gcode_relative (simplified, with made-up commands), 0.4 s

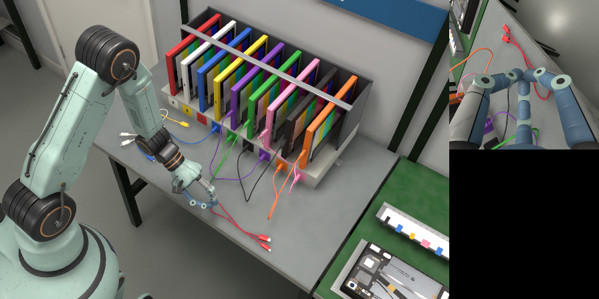R 338 -197 78, 7 -76 -65, -10 64 -76, 2, tips 0 -10 146, 7 4 145, -8 4 145. Base. Camera -179 -655 1205, 48 38 -79, 61 -79 -1

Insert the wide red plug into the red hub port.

G91 G1 X11.4 Y-91.2 Z-11.3 A1.8 B-0.8 C7.5 S5.7
